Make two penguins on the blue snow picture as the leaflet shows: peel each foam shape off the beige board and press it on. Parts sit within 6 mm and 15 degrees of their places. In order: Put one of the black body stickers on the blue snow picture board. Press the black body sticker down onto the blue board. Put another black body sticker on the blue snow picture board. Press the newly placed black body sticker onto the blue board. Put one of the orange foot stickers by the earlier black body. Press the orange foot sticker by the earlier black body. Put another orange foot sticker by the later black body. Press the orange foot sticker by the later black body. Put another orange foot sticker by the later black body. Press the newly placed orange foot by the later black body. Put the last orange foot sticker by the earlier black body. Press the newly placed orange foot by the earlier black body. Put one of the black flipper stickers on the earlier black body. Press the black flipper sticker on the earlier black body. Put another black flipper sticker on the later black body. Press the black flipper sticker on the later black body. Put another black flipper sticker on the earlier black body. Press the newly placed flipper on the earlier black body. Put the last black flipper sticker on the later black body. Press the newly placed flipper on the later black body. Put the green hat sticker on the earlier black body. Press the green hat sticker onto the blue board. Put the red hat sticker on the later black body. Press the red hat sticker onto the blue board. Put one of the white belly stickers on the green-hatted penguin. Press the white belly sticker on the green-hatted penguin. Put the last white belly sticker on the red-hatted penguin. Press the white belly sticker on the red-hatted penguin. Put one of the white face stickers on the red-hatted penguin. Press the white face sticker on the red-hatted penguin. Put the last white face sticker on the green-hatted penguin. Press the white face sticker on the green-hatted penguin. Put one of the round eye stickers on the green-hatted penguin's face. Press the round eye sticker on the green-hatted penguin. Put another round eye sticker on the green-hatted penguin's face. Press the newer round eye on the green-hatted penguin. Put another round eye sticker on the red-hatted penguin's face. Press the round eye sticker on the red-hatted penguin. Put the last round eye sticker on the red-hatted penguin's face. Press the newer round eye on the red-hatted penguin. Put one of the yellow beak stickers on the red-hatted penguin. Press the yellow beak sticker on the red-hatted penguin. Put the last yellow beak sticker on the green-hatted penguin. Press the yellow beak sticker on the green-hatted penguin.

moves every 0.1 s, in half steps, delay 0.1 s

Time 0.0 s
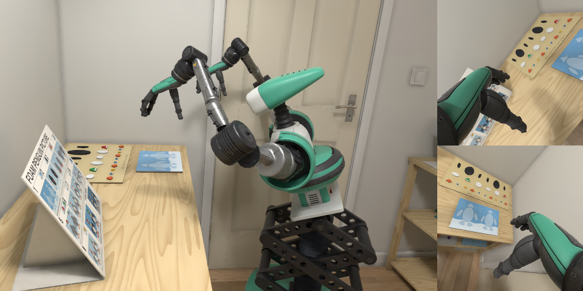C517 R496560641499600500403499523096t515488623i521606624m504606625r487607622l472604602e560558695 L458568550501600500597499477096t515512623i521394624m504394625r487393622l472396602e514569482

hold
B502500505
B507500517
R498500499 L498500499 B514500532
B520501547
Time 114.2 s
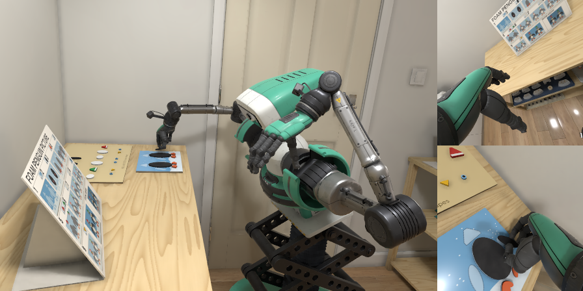C517 R440635657499599483456515589004t517533606i518560608m507543571r490540563l478539558e533586673 L537573454500600500595500531096t515512623i521394624m504394625r487393622l472396602e601590427

R502514501
R500510500
hold
Rt500501500
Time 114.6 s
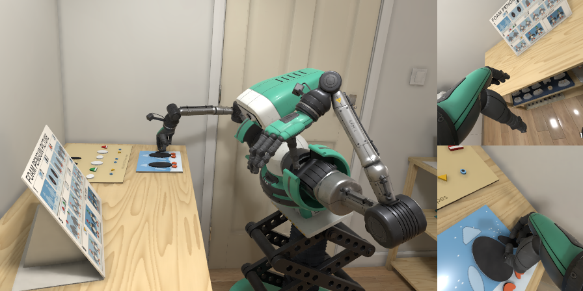C517 R441638657500598482457516589004t517533606i518560608m507543571r490540563l478539558e533586674 L537573454500600500595500531096t515512623i521394624m504394625r487393622l472396602e601590427

Ri500499500
Rt500499500i500501500
Rt500498500i500502500
Rt500497500i500503500
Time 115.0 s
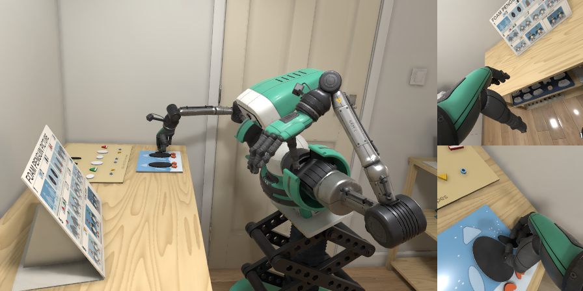C517 R440638657500598482457516589004t517533606i518560608m507543571r490540563l478539558e533586673 L537573454500600500595500531096t515512623i521394624m504394625r487393622l472396602e601590427

Rt500498500m500500501r500500501l500500501
R502498501m500500502r500500502
R501488498l500500502
R502478497m500500502l501500501
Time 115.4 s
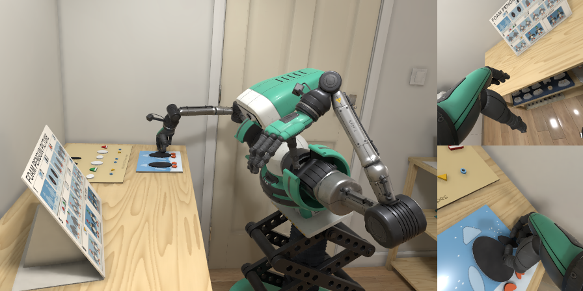C517 R441638657500598482457516589008t517530606i518563608m507543573r490540565l478539558e533586673 L537573454500600500595500531096t515512623i521394624m504394625r487393622l472396602e601590427

R506482485504498491500r500500501
R510494475506496485500
R508506481506496487500
R503508492
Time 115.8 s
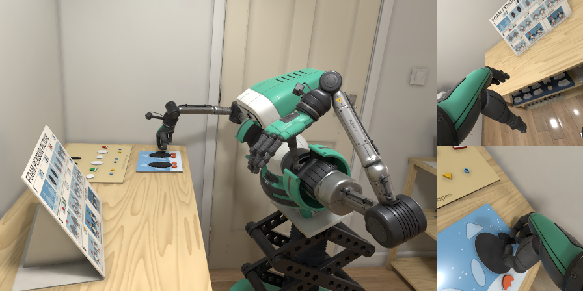C517 R442635654506599484456517588008t517530606i518563608m507543574r490540566l479539559e529588673 L537573454500600500595500531096t515512623i521394624m504394625r487393622l472396602e601590427

R501510498
R500510500
R500510500
R500510500
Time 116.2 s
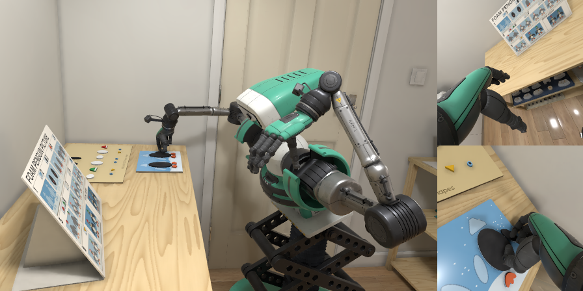C517 R442637653507599486456516588008t517530606i518563608m507543574r490540566l479539559e529588673 L537573454500600500595500531096t515512623i521394624m504394625r487393622l472396602e601590427

hold
R501508498498500499500
Ri499502502
hold
R501504498
R501494498i499503503
